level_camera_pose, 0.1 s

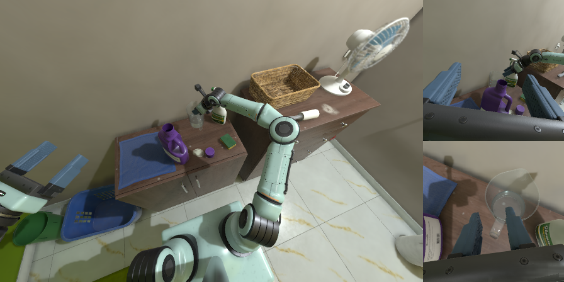R -82 593 578, -49 76 42, 58 -8 81, 38. L -367 315 156, 34 7 94, 94 3 -34, 94. Camera 808, 0 85 53, 100 0 0
R479648394451576542558492581038 L408579289534507594594503466094

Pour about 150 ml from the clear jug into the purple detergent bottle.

R476653396453581534550493586038
